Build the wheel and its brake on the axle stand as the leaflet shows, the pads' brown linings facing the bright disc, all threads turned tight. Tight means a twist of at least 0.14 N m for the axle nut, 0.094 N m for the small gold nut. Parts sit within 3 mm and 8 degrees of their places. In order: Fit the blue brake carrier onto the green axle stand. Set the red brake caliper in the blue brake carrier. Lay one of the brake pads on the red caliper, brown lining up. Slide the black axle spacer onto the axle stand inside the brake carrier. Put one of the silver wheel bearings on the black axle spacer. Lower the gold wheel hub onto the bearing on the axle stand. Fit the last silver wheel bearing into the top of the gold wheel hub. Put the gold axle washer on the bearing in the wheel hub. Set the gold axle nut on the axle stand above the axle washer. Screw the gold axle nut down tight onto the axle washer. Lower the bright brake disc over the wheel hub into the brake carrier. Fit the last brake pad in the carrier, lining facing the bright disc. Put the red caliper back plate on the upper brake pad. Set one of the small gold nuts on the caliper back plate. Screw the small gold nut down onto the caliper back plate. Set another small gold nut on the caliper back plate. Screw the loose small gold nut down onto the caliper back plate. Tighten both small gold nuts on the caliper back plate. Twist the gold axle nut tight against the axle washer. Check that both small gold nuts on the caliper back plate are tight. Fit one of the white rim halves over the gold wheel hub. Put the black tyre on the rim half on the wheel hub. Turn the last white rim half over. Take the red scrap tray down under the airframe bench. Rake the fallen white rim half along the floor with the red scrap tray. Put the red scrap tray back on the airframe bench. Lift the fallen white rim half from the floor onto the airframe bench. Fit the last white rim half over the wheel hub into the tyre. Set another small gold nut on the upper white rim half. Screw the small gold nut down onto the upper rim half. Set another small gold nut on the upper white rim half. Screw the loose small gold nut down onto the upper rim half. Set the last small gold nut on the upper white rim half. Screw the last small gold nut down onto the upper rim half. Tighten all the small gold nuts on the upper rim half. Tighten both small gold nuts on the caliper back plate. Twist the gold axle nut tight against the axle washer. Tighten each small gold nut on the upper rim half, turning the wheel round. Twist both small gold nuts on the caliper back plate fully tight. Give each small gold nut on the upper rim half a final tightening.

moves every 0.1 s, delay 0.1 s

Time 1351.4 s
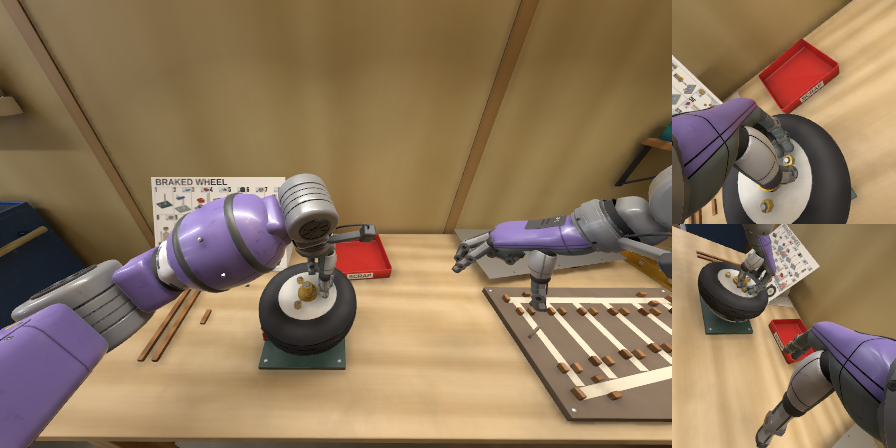C535 R568568314500600500429500571096t515488623i523606624m506606625r490540566e619558245 L496586328500597475499475403017t515469624i524438625m506437625r490460566e427556294 E500534

Lt500496500i500504500m500504500
Lt500496500i500504500m500504500
Lt500496500i500504500m500504500
Lt500501500i500499500m500502500
Lt500495498i499501499m500501499
Lt501489496i499504498m500503498r500499498
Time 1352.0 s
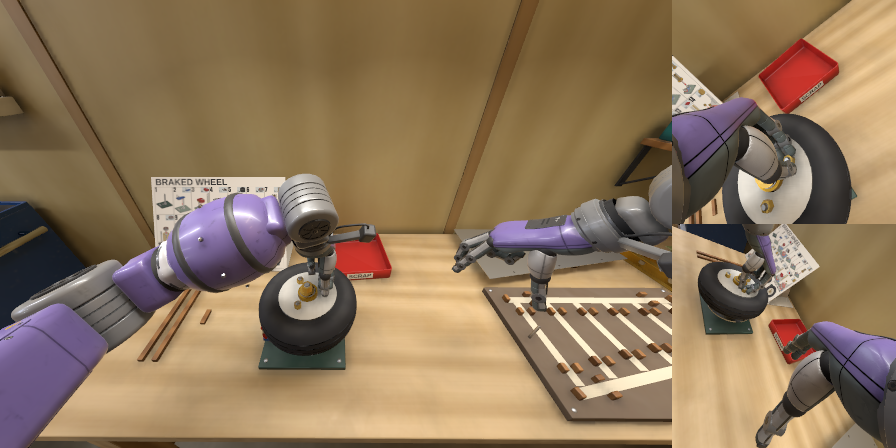C535 R568568314500600500429500571096t515488623i523606624m506606625r490540566e619558245 L496587328500597475499475403008t515465625i524442625m506443625r490460566e427556294 E500534

Lt501490497r500500497
Lm500504498r500500497
Lr500500497
Lt500493498r500500497
Lr500500497
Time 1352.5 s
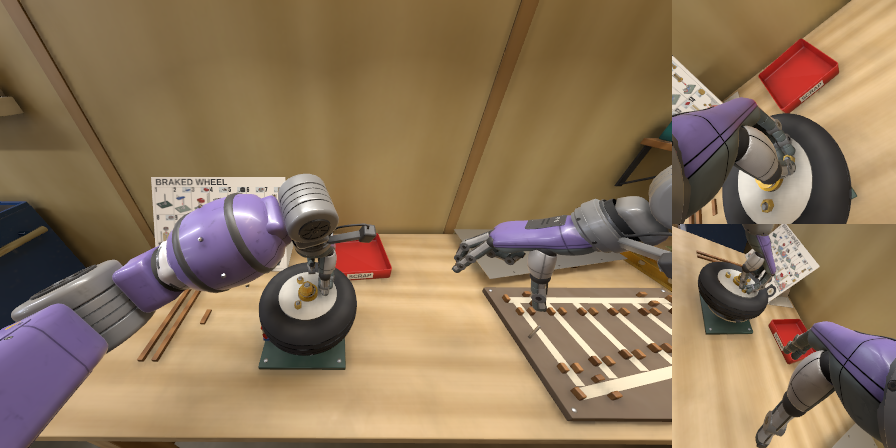C535 R568568314500600500429500571096t515488623i523606624m506606625r490540566e619558245 L496587328500597475499475403005t516462624i524443625m507442625r490460561e427556294 E500534

hold
Lt501491497i499505499m499505498r500499497
L500500500500505500500t502485494i498508497m499508496
L500500500499512500500t502484494
L501501500499522500500i498508497m500508496r500499499
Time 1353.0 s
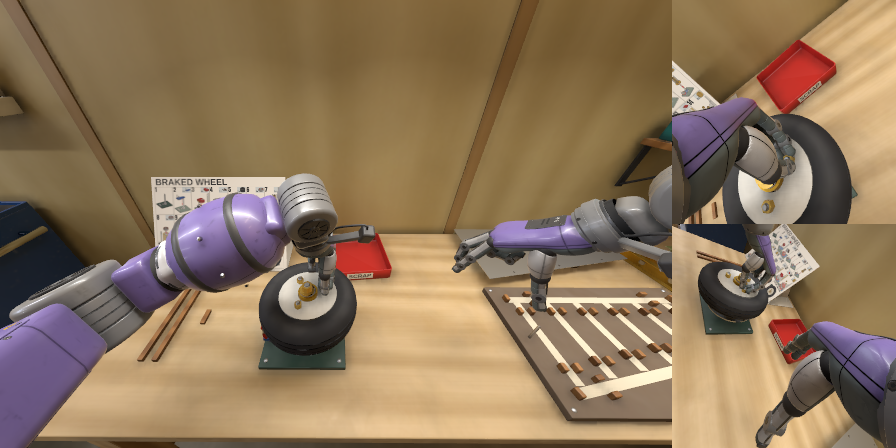C535 R568568314500600500429500571096t515488623i523606624m506606625r490540566e619558245 L496586328499597475495475403003t516462623i524444625m506443625r490459557e427556294 E500534

L501501499500531500500t501484494e489494498
L501500499500537500500m500507497r500499499
L501500499500538500500r500499499
L501501500500525500500t499482492i498511496
Lt498480492
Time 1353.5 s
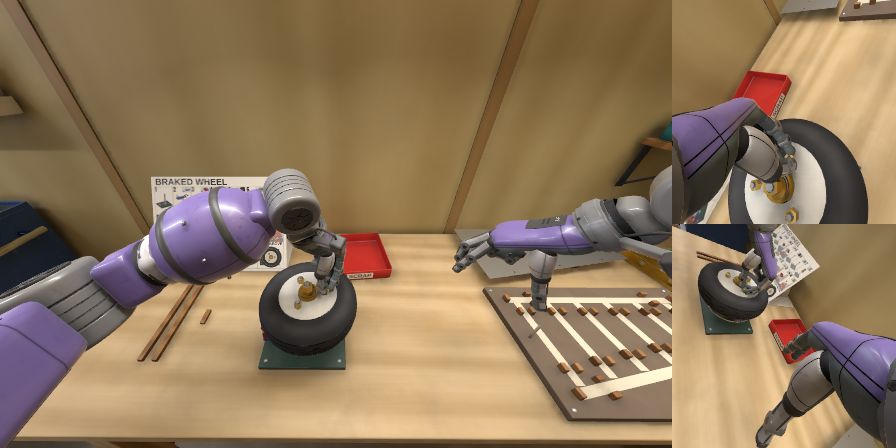C535 R568568314500600500429500571096t515488623i523606624m506606625r490540566e619558245 L496586328485597479444474421000t519461623i524443625m506448623r490457556e422554293 E500534

L500501500t498478490i497514494
L500501500500500500500t498478490
Lt498477490i496515494m500503499
L500501500500498500500
L500502500499491500500
L500502500499485500500t497479490i497517493
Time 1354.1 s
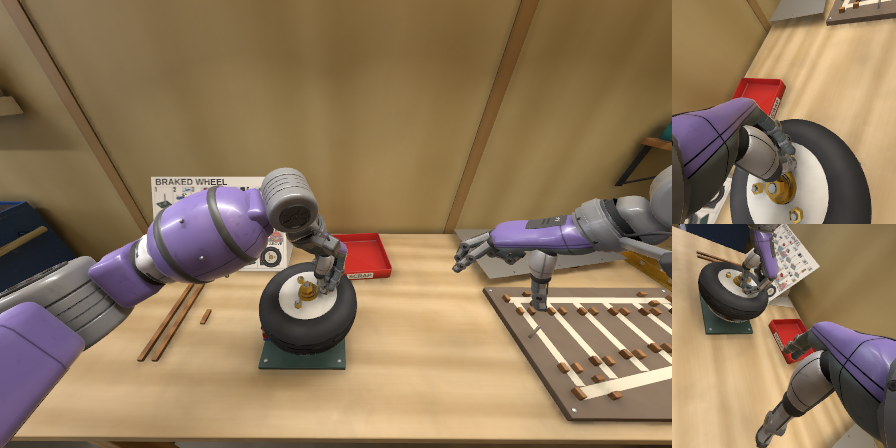C535 R568568314500600500429500571096t515488623i523606624m506606625r490540566e619558245 L496586328484597480441475423000t519459623i524443625m506449623r490457556e422553293 E500534

L500502500500488500500
L500503500500494500500t496483492i496514494m500502499
L500504500t500490496i497505498m500503498r500500501
Lt502492497i498505498m500503498
Lt502491496r500500501
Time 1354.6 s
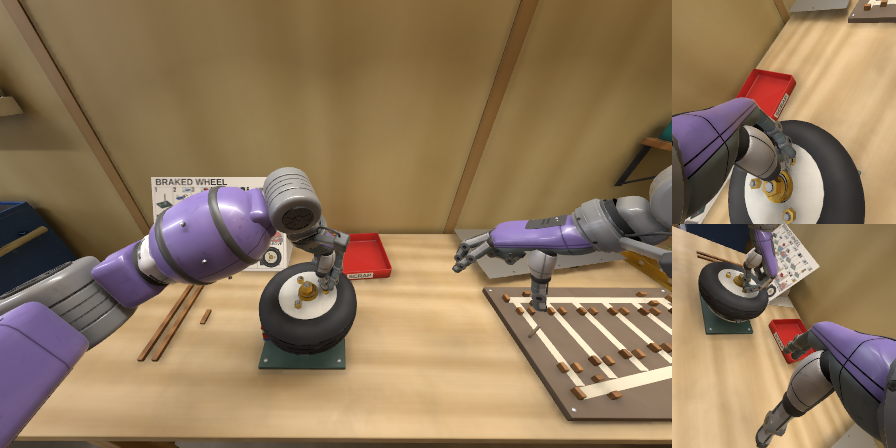C535 R568568314500600500429500571096t515488623i523606624m506606625r490540566e619558245 L496585328488597478453475416000t515453621i523447624m506449623r490457556e422554293 E500534

Lt501497499i499502499m500500499r500501503
Lt500508502i500495501m500493502r500501505
Lt499515503i500490501m500488502r500501505
Lt499517503m501489502r500501506
Lt499517503m501489503
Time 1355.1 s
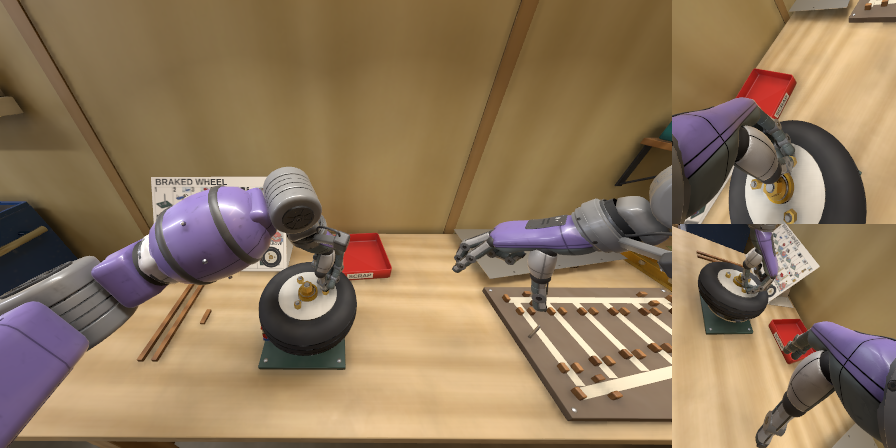C535 R568568314500600500429500571096t515488623i523606624m506606625r490540566e619558245 L496585328488597478453475416006t515461623i524440625m506441624r490458562e423554293 E500534

Lt500508501i500498500m500497501r500501503
Lt500501500
Lt500498500i500497501
hold
hold
L499499500500487500500
